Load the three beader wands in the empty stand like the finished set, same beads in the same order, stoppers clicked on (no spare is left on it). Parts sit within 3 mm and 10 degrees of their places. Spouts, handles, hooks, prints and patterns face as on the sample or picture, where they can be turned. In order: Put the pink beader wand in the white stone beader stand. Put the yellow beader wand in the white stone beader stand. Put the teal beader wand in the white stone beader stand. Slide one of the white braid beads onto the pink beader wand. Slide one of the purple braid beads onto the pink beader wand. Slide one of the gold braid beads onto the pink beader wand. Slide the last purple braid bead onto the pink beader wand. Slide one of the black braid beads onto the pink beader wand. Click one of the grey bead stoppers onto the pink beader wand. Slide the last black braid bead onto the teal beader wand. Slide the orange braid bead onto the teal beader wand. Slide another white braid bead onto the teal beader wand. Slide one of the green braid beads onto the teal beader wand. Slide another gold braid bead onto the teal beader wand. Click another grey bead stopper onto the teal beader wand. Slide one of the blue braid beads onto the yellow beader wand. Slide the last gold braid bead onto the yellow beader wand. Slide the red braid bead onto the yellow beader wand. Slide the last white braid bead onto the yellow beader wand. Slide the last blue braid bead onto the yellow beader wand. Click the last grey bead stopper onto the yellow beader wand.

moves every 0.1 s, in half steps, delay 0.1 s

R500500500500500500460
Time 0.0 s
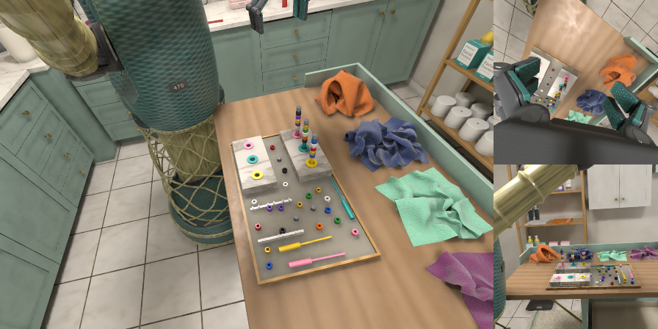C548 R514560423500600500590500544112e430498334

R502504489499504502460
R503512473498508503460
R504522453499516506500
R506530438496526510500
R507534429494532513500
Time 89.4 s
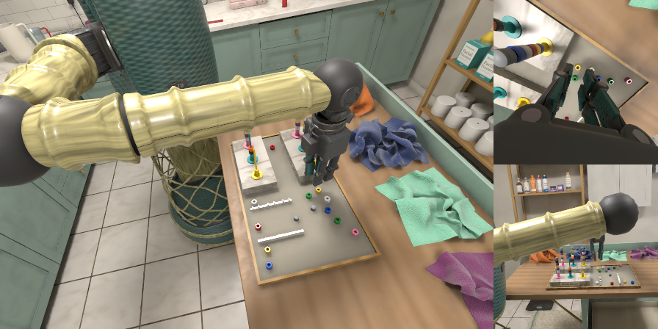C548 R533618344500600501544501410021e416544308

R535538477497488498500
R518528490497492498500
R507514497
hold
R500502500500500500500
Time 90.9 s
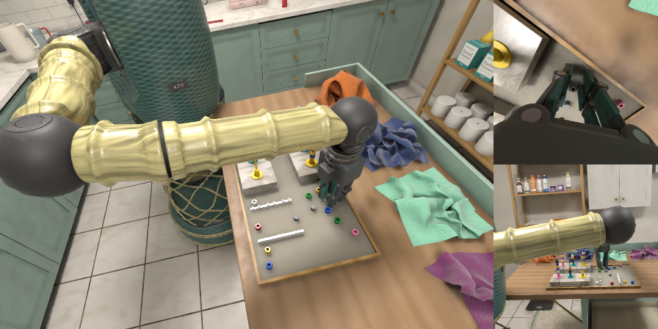C548 R540632340501600500551499414021e424553309

R500500500
hold
hold
hold
R495480504500502500500
R486458510
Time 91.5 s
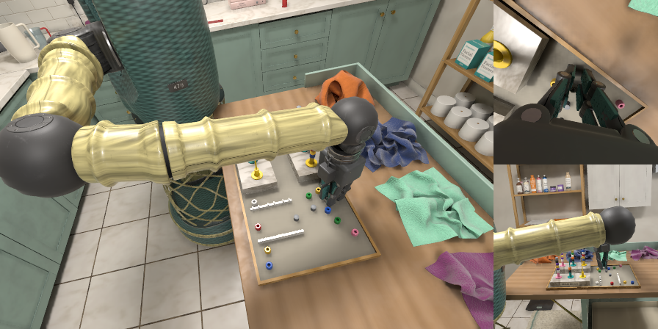C548 R540632340500600500551500414014e424554309

R469444523500506500500
R452442536500510500500e460466489
R440440543500510500500
R432444547502510501500
R430448551502512501500
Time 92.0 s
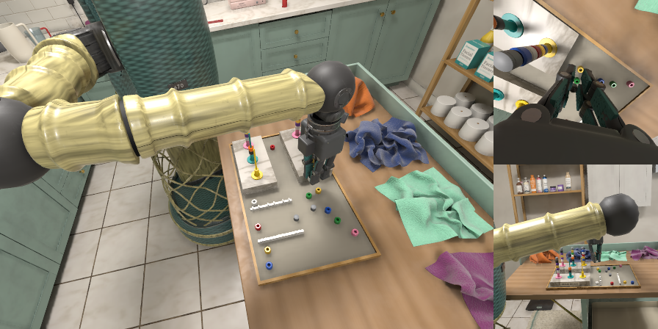C548 R528617348501600499545498411014e416545307

R429452550502512501500
R428454551501512503500
R427456553501512503500e454468495
R427458553502510501500e455474496
R430460551502510501500e459472498
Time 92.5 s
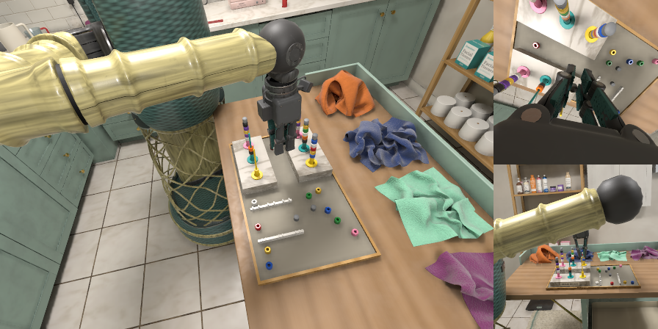C548 R508604362501600499535498406014e402534306

R436468545502510501500
R448476538501508503500
R464488527501506503500
R478500517
R491502506502502501500
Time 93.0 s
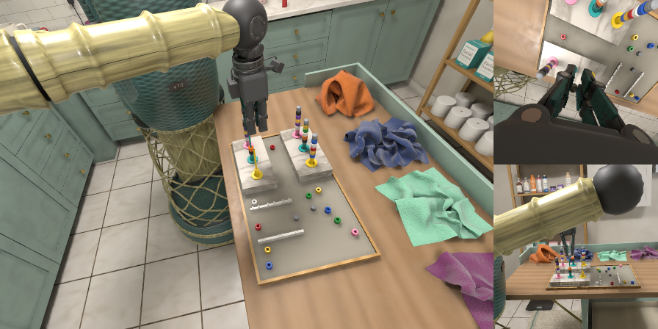C548 R494598372501600499528499404014e394527306

R497500501
hold
hold
R500512500
R500528500
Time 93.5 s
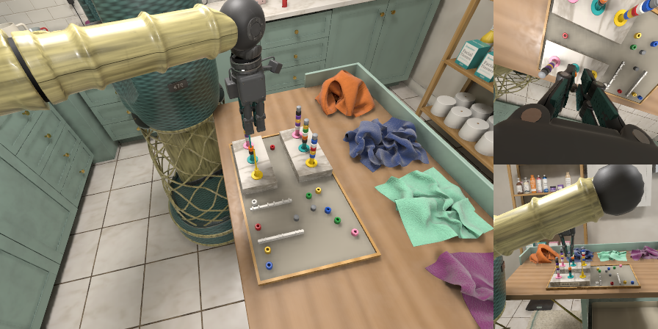C548 R493598372501600500527500404014e393527305

R502550501
R502564501e511540490
R500552500
R500528500500500500510
R499510502500500500507
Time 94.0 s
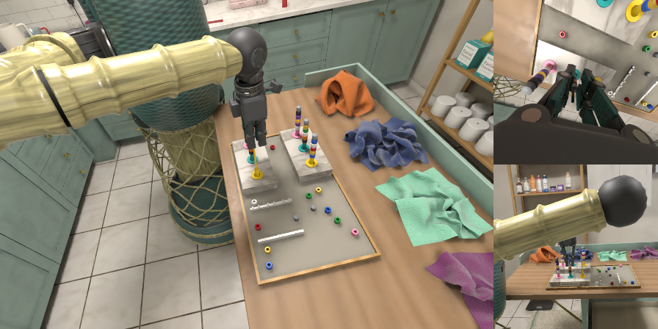C548 R493611372500600500527500404014e395534304

hold
hold
hold
hold
R502478501
R503454499
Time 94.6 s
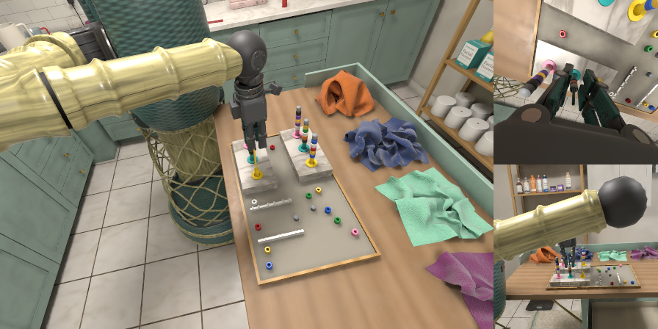C548 R493612372500600500527500404021e395535304

R504430498
R508422491e490468508
R530450467
R551492445
R559530436
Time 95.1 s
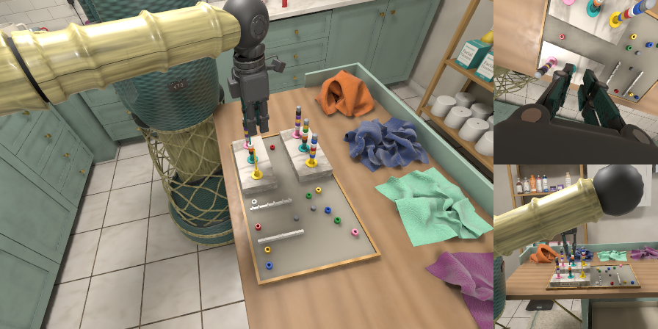C548 R496596369501600500527499404021e394527305

R555552438
R552560440
R551564442e528548494
R552568443
R548568445
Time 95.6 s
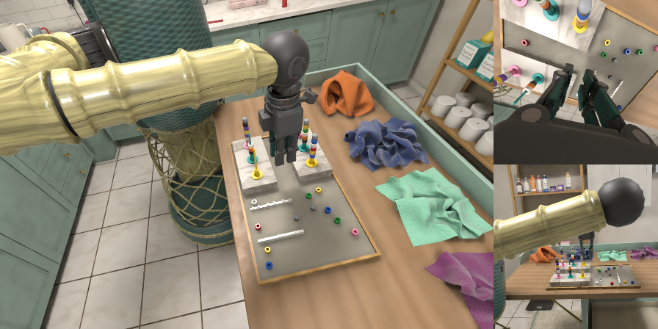C548 R511609352500600500527500404021e401537304

R541560453
R535552463
R521540478
R509528489
hold
